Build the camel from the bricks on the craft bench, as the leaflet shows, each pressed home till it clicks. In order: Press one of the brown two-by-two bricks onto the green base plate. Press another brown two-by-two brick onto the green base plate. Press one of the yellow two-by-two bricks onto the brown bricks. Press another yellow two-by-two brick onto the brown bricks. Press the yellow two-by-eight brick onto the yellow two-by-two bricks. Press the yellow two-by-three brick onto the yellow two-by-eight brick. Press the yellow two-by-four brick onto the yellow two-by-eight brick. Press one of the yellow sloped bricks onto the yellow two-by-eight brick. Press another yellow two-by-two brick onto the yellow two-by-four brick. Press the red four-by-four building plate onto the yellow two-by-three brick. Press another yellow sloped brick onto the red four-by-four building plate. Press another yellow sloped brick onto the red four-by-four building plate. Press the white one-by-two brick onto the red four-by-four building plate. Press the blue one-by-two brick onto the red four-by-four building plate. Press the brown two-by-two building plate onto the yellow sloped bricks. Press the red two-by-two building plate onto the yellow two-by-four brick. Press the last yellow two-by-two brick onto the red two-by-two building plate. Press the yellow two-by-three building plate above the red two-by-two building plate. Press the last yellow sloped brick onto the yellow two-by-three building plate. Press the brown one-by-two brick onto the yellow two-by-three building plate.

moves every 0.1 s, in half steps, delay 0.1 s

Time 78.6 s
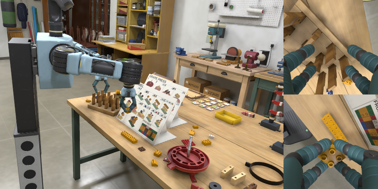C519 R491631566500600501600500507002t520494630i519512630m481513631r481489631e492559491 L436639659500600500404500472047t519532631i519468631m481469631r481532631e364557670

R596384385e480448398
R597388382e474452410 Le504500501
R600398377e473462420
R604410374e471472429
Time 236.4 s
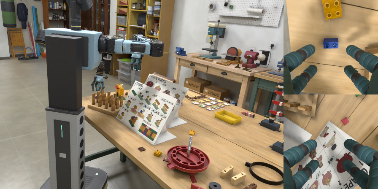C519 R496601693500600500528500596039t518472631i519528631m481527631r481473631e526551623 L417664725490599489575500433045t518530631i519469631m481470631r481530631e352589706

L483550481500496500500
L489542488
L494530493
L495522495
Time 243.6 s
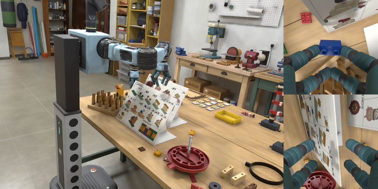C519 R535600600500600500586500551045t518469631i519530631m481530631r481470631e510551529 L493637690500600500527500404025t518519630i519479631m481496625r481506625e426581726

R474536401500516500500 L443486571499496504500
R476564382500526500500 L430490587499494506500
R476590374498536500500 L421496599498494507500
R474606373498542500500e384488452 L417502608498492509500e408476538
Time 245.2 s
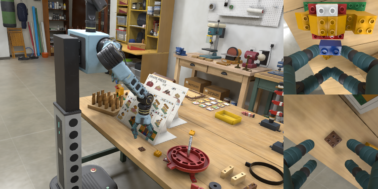C519 R512661540500600500599500483046t518468631i519531631m481531631r481469631e468549511 L452645744487599494539500408025t518519630i519479631m481496625r481506625e385571739

hold
hold
hold
hold
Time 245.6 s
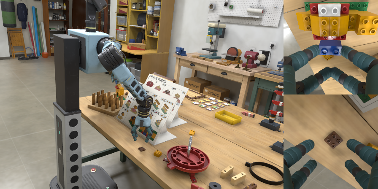C519 R512663539500600500599500483046t518468631i519531631m481531631r481469631e469551511 L452645744487599495539500408025t518519630i519479631m481496625r481506625e385571739

hold
hold
L499498496
hold
R500500498
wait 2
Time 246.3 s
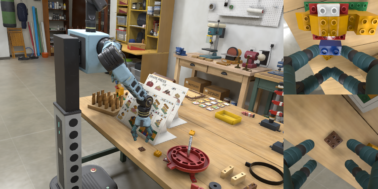C519 R512663539500600499599500483046t518468631i519531631m481531631r481469631e469551511 L452645744487599495539500408025t518519630i519479631m481496625r481506625e385571739

L498500500
hold
R500512498502502500500t500511500i500490500m500490500r500510500e517498502 L498502500502498500500
R503534497502504500500t500507499i500490499m500490499r500511498e549500507 L496502501504496499500
R505554497502506500500t500503500i500497500m500497500r500504500e575504513 L497506503504494499500
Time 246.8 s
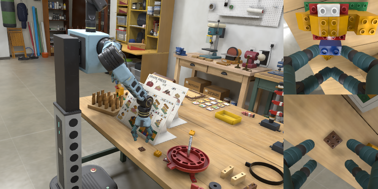C519 R512663539500600500599500483043t518470631i519530631m481530631r481470631e470551511 L452645744487599495539500408025t518519630i519479631m481496625r481506625e385571739

R507562496500506500500t500504500i500496500m500496500r500504500e587508518 L497510503504496499500
R503558497t500510498i500486496m500487496r500514496e583510521 L498516500
R501548498t500503501i500497501m500497501r500503501e567510523 L498520500
R498536499t500507498i500488497m500488497r500512496e552510520 L498522499
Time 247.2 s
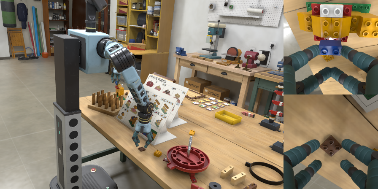C519 R513672539500600500598500480026t518478630i519521630m481521630r481479630e483552513 L452647745488599497541502409025t518519630i519479631m481496625r481506625e385572739

R498526499t500497501i500504502m500504502r500495502e539508515 L498522499
R498516499e525504510 L498518500
R498508500 L498514500
L500510500
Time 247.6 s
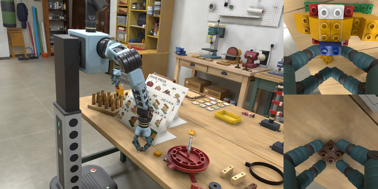C519 R513677539500600500598500480021t518480630i519518630m481518630r481483630e490553516 L452650745488599497541502409025t518520630i519479631m481496625r481506625e386573739

Ri500503501r500497501 L500508500
Rt500499501m500502501 L500508500
Ri500503501m500503501r500496501 L498510500
Ri500504501 L498512499
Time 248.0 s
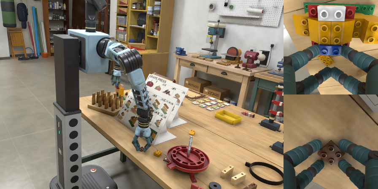C519 R513677539500600500598500480023t518479631i519519631m481520631r481481631e490553516 L452652745488599497541502409025t518520630i519479631m481496625r481506625e386574739

Rr500496501 L498514499
hold
Rr500496501 L498510500
Rt501498501m500503501
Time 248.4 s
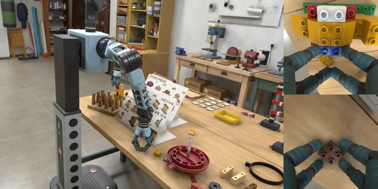C519 R513677539500600500598500480025t518480631i519521631m481520631r481480631e490553516 L452653745488599497541502409024t518520630i519479630m481496625r481506625e386574739

hold
Lt501474489i500542472
Ri500502500
Rt500505500i500496500m500496500r500503500 Lt501480493i500534482m500518489r500482489
Ri500495500m500495500r500505500 L500504498t500493498i500513496m500506497r500493497
Rt500506500 L500502498t500501500i500499500m500499500r500501500
Rt500506500i500495500m500494500r500505500 L500500498t500503500i500497500m500497500r500503500
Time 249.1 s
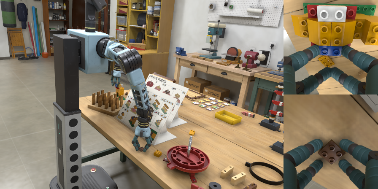C519 R513677539500600500598500480022t519481631i519520631m481520631r481480631e490553516 L452653745489599497541502409025t518520630i519479630m481495626r481506626e386574739

Rt500506500i500495500m500495500r500505500 L500498498t500505500i500495500m500496500r500505500
Rt500506500i500495500m500495500r500505500 L500490498t500508500i500493500m500486503r500514503
Rt500506500i500495500m500494500r500505500 L500482498t500508500m500483504r500515504
R501504498t500506500i500495500m500494500r500505500 L505464495t500503501i500499501m500484504r500514504
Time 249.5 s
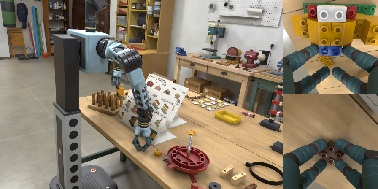C519 R513677539500600500598500480011t519487632i519514631m481514631r481486631e490553516 L452653745488599497541502409035t518525630i519474631m481490626r481512627e386574739

Rt500502499i500499499m500499499r500501499 L514452490500508500500t500499501r500509503
Rt500506497i500492496m500491496r500508496 L530448480500536500500m500494502r500506502
Ri500491496r500509496 L544456471500566498500i500501500
Ri500492497r500508497 L551470465500590498500
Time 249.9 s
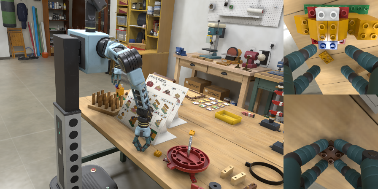C519 R513677539500600500598500480006t519489631i519512631m481512631r481488631e490553516 L454647744488599497537502407039t518528631i519472631m481475630r481525631e387573739

Ri500494498 L551482465499600496500m500499500
R500498498m500495498 L547490466499604496500e537498501
R500484498i500494498m500494498r500507498e493488498 L544494469499604496500e535498500
R500450500t499505498i500493497m500493497r500508497e475462490 L540500470499606496500e531496501
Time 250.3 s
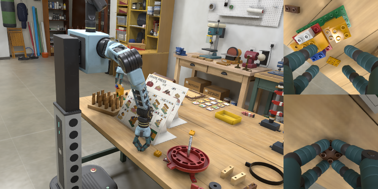C519 R513677539500600500598500480001t519491630i519509630m481509630r481490630e490553516 L462643739490599503486501401038t518527631i519473631m481473631r481527631e393573739

R502410500502502500500t499506498i500492497m500492497r500508497e447436484 L539502472499606496500
R505368503500508498500i500491496m500491496r500509496e417416481 L536504477497606497500
R510338508500514498500t500507497i500490495m500490495r500511495e398410485 L534506478498604499500
R518322514500520500500t500508496i500488494m500488494r500512494e391416493 L532508478498604499500
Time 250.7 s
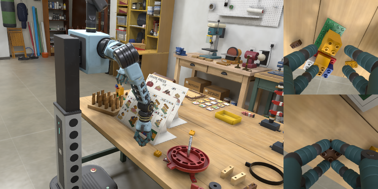C519 R514666539500600501598500478000t519492630i519508630m481508630r481492630e483545514 L469643734494600507433501426038t518527631i519473631m481473631r481527631e397572739

R528318522500526500500i500487494m500487494r500513494e400430501 L532508478498606499500
R537322536500532500500t499509496i500486493m500486493r500514493e423450506 L534508478496606499500
R546330553500536500500i500485492m500485492r500515492e454470507 L534508479496606499500
R551344576500538502500t499510495i500483491m500484492r500517491e492492502 L534508479496606499500
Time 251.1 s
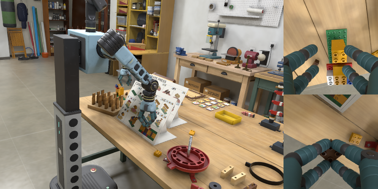C519 R518638542501600500594499465000t520493630i519508630m481507629r481492630e467533513 L475644731499600507403501475038t518527631i519473631m481473631r481527631e402572739

R555360600500540502500 L532510480496606501500
R554382625500542502500 L532510478496606501500
R553404644500542500500 L532512478498606500500
R547426662502544500500 L534512478498606500500
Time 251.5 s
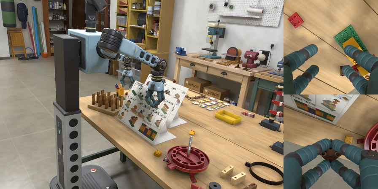C519 R527615556500600500584500446000t520493630i519508630m481507629r481492630e470533514 L480646727502600504406500533038t518527631i519473631m481473631r481527631e406573738

R541444671502546500500 L534512478499606502500
R542460677502546500500 L534512478499606502500
R547474678502544500500 L536514477499606502500
R555488678501542498500 L538516477499606502500e547500483
